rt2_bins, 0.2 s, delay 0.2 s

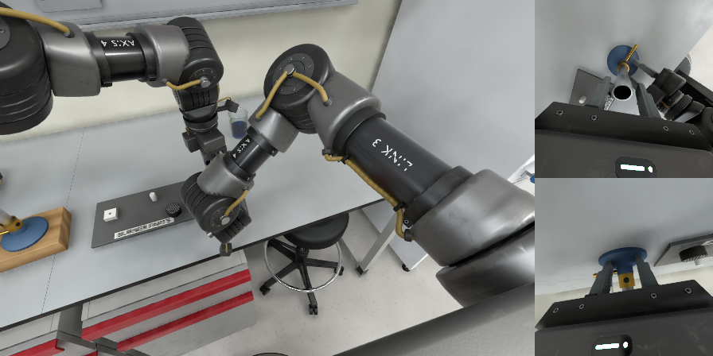R 547 -5 25, 71 6 -70, -9 100 0, 40. L 579 -7 151, 0 0 -100, -95 -32 0, 44. Camera 126 -22 575, 65 -18 -73, -27 -96 0

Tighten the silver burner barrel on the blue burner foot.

0 128 128 128 128 128 128 161 129 128 128 128 128 210 152
